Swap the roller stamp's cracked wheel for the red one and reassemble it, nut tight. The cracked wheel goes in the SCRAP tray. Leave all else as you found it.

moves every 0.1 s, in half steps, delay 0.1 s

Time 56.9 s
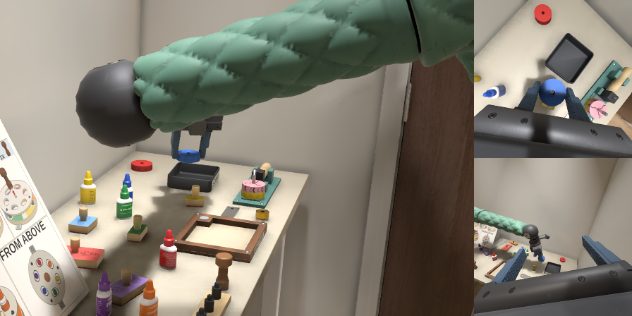C516 R559540662400507495493463593110e694626631 L478619649490593537596499527048e466557504

L470572497501496502500
L488570495501496502500
L497552497
L502530499
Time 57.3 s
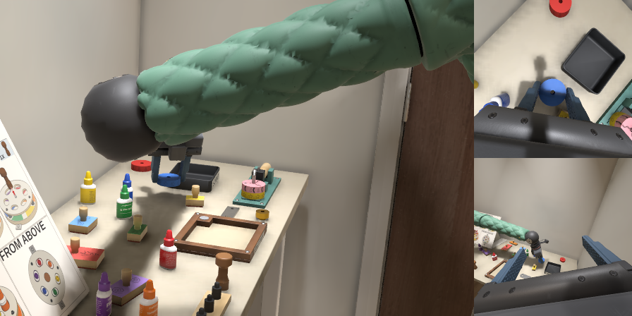C516 R559540662400507495493463593110e694626631 L470634649489593536595500530048e468563504

L502522499
L504514499
L502504499
L502498499
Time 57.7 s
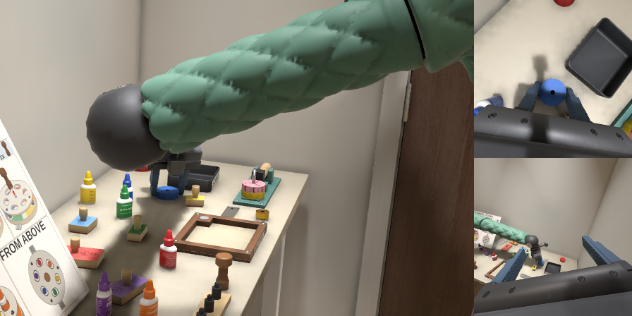C516 R559540662400507495493463593110e694626631 L470640649488592536595500530048e469565504

hold
hold
L502498499500500500515
hold
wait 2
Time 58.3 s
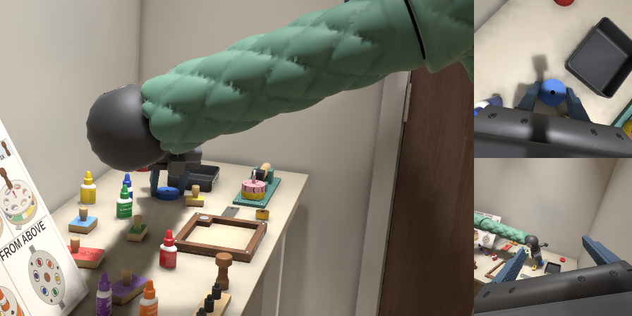C516 R559540662400507495493463593110e694626631 L470640649488592536595500530059e469565504

L501488497
L501476497
L504452499
L513428500500502500500e488470508
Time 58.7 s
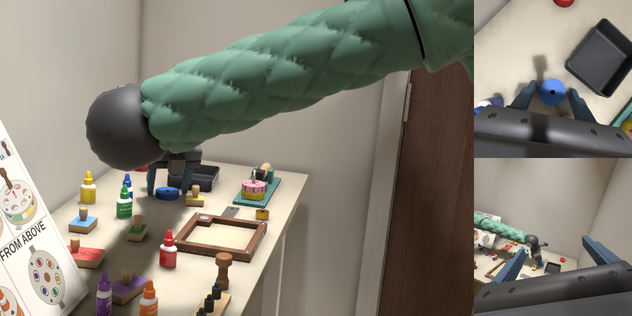C516 R559540662400507495493463593110e694626631 L470638649488592536595500530063e469565504

L528418502500504500500
L549418503500506500500
L570440503
L587458504500504500500
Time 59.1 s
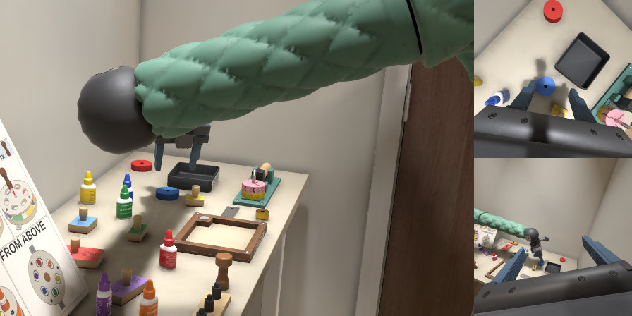C516 R559540662400507495493463593110e694626631 L475624649489592537596500528063e466559504

L598478505500504500500
L600492506500504500500
L600496506500504500500
L600498506500506500500
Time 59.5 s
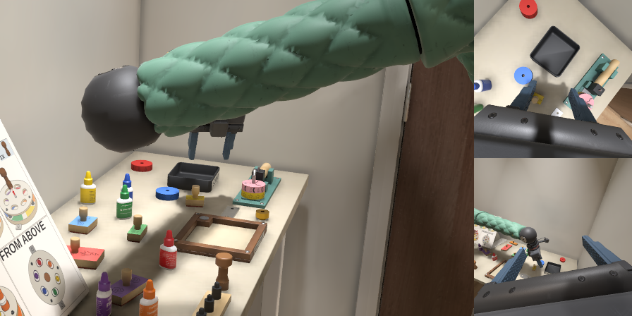C516 R559540662400507495493463593110e694626631 L493618650490592537597500526063e468560508

L594508504
L581526504499504498500e519524534
L557544501
L528556502
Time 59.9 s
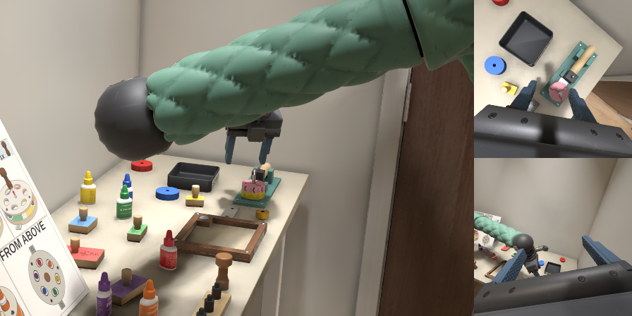C516 R559540662400507495493463593110e694626631 L512621651491592537597500523063e471565513

L508558498
L499544496
L499524496
hold
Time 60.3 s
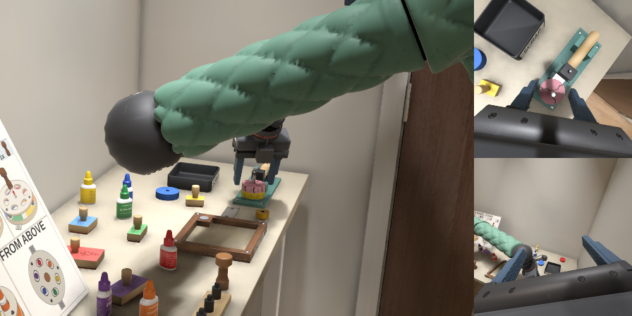C516 R559540662400507495493464593110e694626631 L516632652492593537598500522063e474570514

L501500497
hold
hold
L501498497500502500474
hold
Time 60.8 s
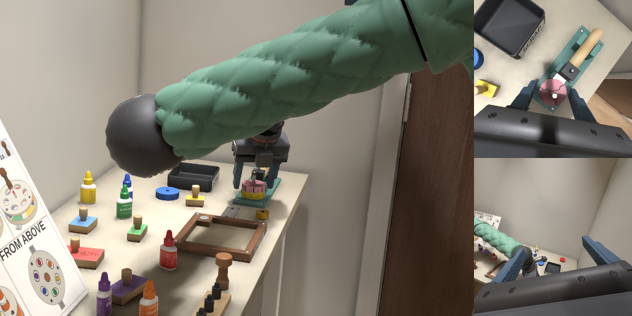C516 R559540662400507495493463593110e694626631 L516633652492592537598500522063e474570514

hold
hold
L501484497
L502464499
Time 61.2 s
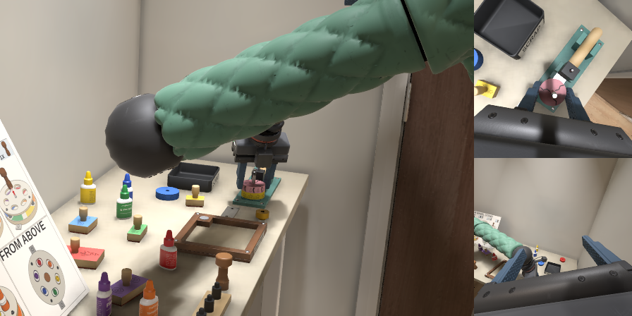C516 R559540662400507495493463593110e694626631 L516633651492592537598500521048e474570514

L500444500
L499434498
L485434507500492500500e488472516
L460446525500480500500e494476529
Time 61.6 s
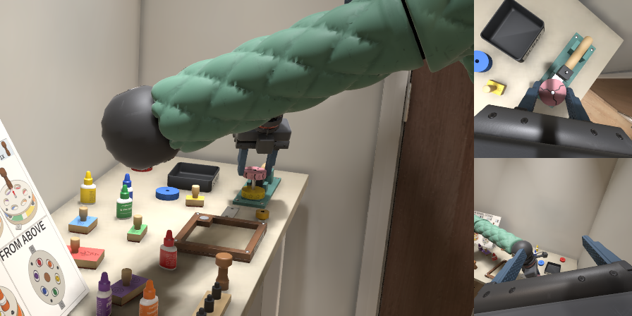C516 R559540662400507495493463593110e694626631 L516624652492592537598500521048e472567514

L434464544500472500500e502484539
L418482553500468500500
L413494557501466502500
L409496558501466502500
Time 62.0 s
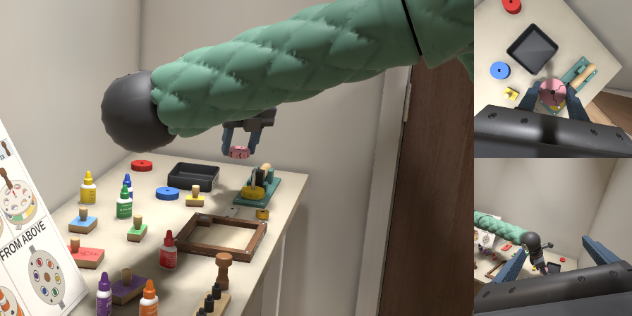C516 R559540662400507495493463593110e694626631 L504617659486593535593499537048e472563520

L414506554501468502500
L421524548501468502500
L443544533501470502500
L467552517503476501500
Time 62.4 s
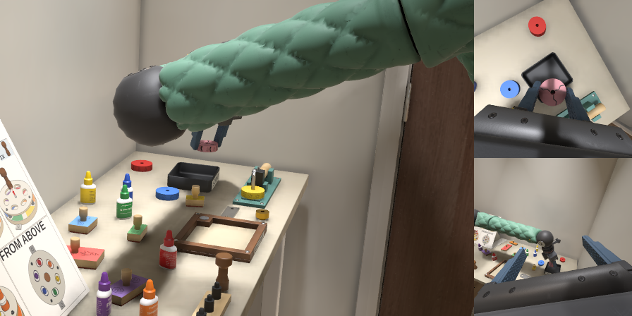C516 R559540662400507495493463593110e694626631 L487619671478593531582500558048e475563530

L487542506503484501500
L497520499
hold
hold
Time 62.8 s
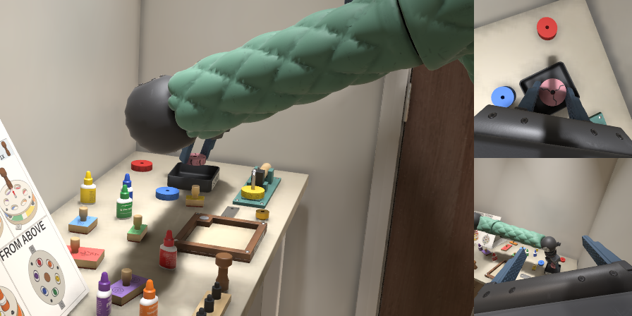C516 R559540662400507495493464593110e694626631 L482627674474592528574500568048e478567533

hold
L501516496
L502534493
L502544493
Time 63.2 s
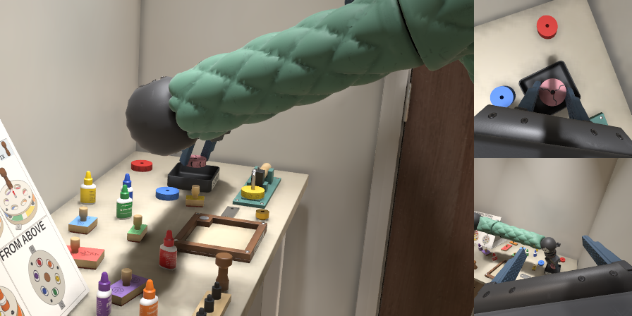C516 R559540662400507495493463593110e695626631 L482630673474592528574500567048e478567533

L501536497
L499530498
L501522497
L501512496
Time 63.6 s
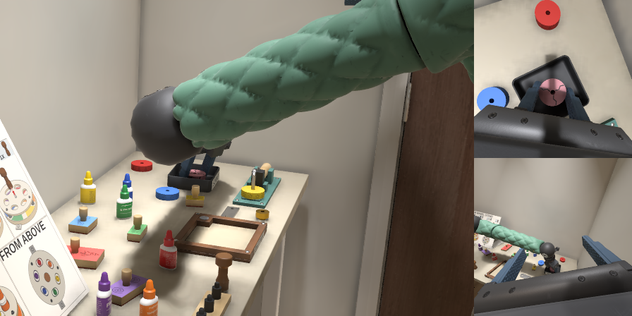C516 R559540662400507495493464593110e694626631 L482638673474592528574500567048e480571533

hold
hold
hold
L499498498500500500510
L499498498500500500507
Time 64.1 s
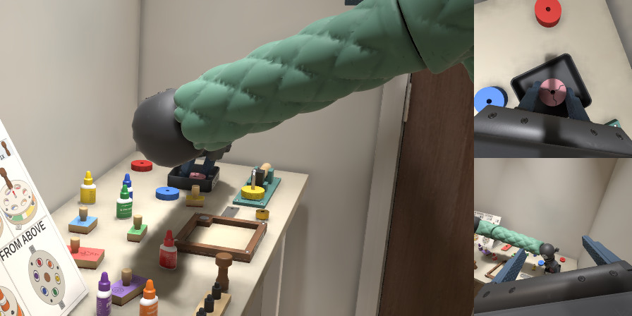C516 R559540662400507495493463593110e695626631 L483639673474592528574500567048e481572533

hold
hold
L499490498
L499466498
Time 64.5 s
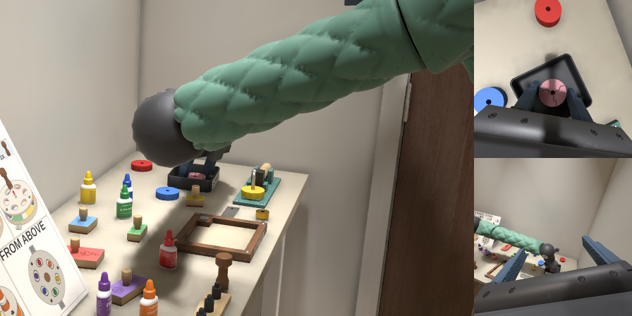C516 R559540662400507495493464593110e694626631 L482639673474592528574500567055e481572533

L497438499e488474508
L489416506503504501500e483462512
L474412517503508503500
L446428534503510503500
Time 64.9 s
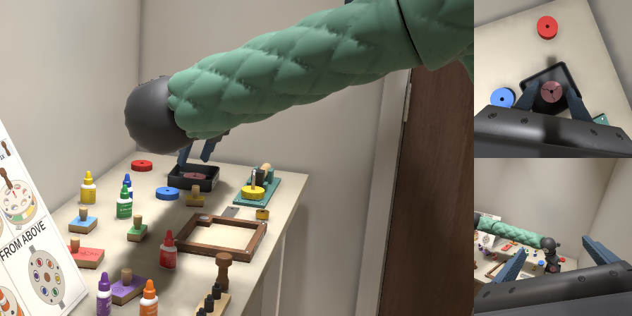C516 R559540662400507495493463593110e694626631 L481626674474592530575500566055e478567533

L423460547503510503500
L407480557505510503500
L405492559505512503500
L412510553505512503500
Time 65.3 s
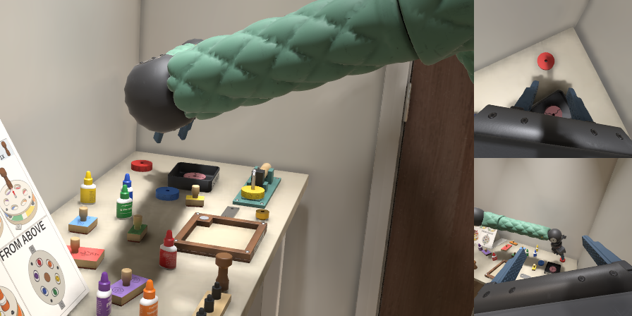C516 R559540662400507495493464593110e694626631 L465619685475591534580500561055e477560538

L421526548506510505500
L446544529506508505500
L475548514503506503500
L492536500
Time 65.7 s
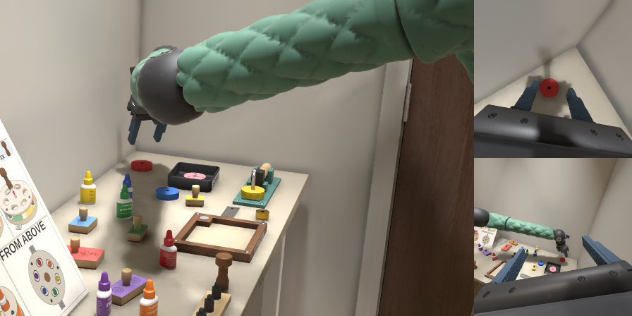C516 R559540662400507495493464593110e694626631 L451626694475589538584500555055e481559547

L499510498503502501500
hold
hold
L501524497500500500508
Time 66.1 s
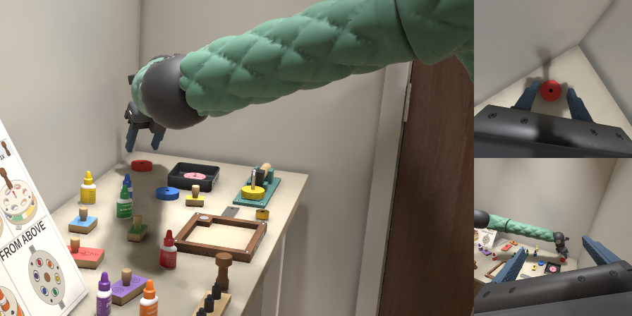C516 R559540662400507495493463593110e695626631 L450629694475589539584500554055e482561548

L501548496
L503556495
L501536496
L501516497
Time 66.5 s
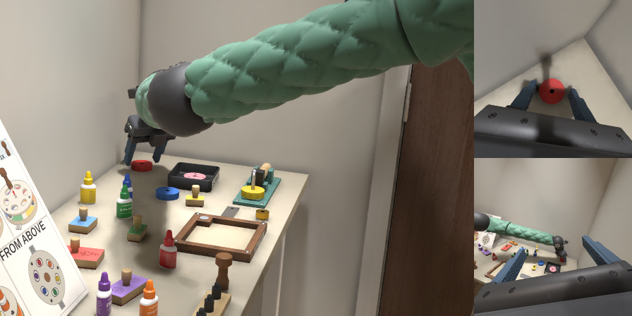C516 R559540663400507495493464593110e694626631 L451638694476589539584500554063e484564549

hold
hold
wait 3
L499496496500500500474
hold
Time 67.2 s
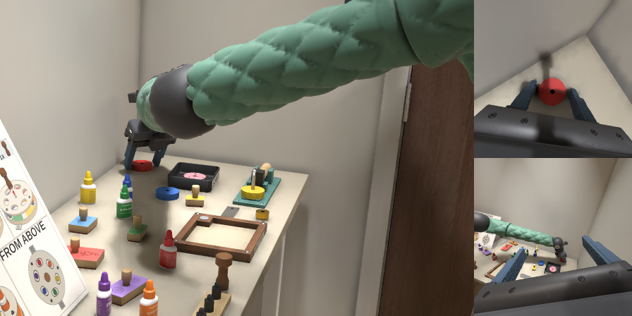C516 R559540662400507495493464593110e695626631 L451640694475589539584500554063e485565549

hold
L501496497
hold
hold
L501490497
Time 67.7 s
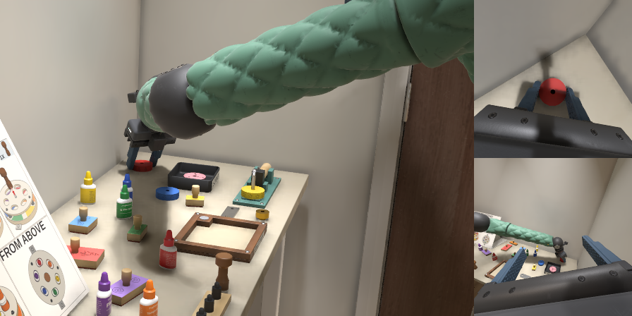C516 R559540662400507495493464593110e695626631 L450640694475589539584500554049e485565549

L501476497
L505452494500502500500
L508424491500506500500
L520410483500510500500
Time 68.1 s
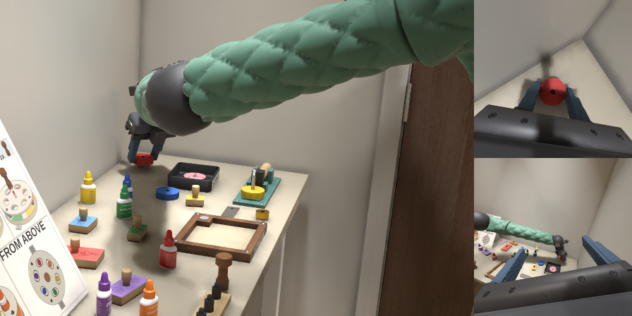C516 R559540662400507495493464593110e695626631 L451634694476589539585500553049e484563548

L540410473500510500500
L559432460500510500500
L573452452500512500500
L583474444499512498500
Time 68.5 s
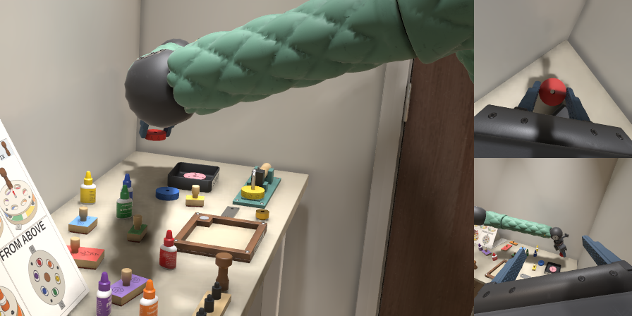C516 R559540662400507495493463593110e695626631 L460618688478589541588501547049e477558540

L587488443499512498500
L589498443499512498500
L591500442499512498500
L588500441500512500500e492510463
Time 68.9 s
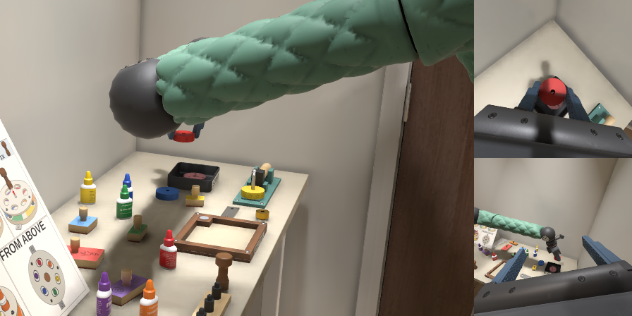C516 R559540662400507495493463593110e694626631 L477616676482589542592500539049e473560528

L589498443500512500500
L589500443499512498500
L591500442499512498500
L588500441500510500500
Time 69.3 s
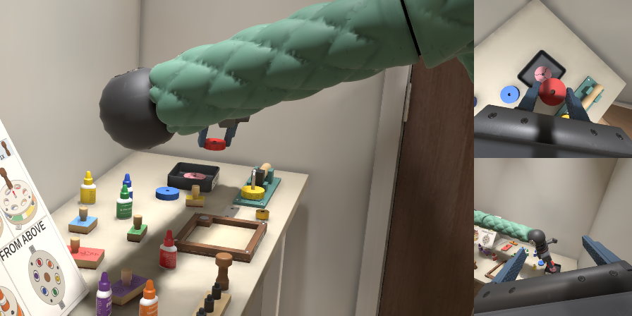C516 R559540662400507495493463593110e694626631 L495616665485589544595500531049e471562519

L589498443500510500500
L580508448499510498500e502512480
L566520458499510498500
L542526474500508500500
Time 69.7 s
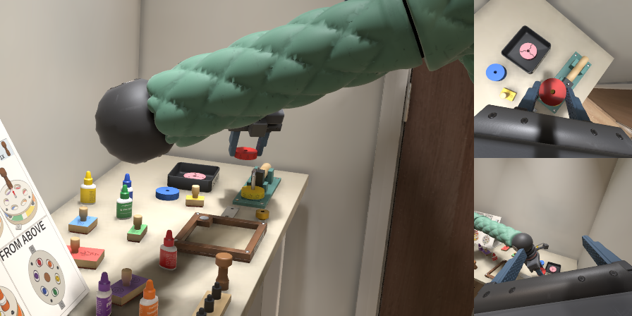C516 R559539662400507495493463593110e694626631 L512617654489589545597500524049e471565513

L519520488
hold
L501500497
L501498497
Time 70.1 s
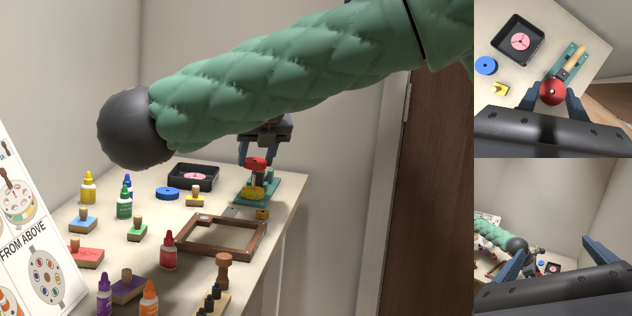C516 R559540662400507495493464593110e694626631 L516621652490589545598500522049e472567511

hold
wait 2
L499500498
L499504498
L501508497
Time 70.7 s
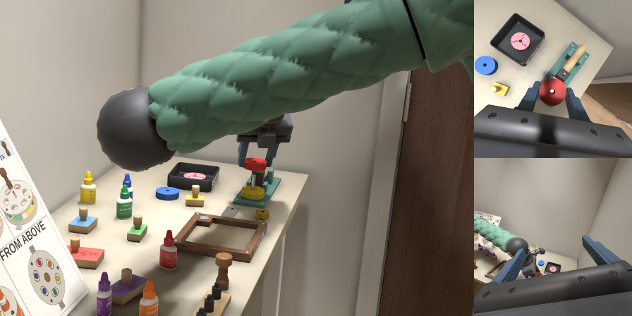C516 R559540662400507495493463593110e694626631 L515621651490589545598500522049e472567511

L502508499
L502508499
L501508497
L501510497
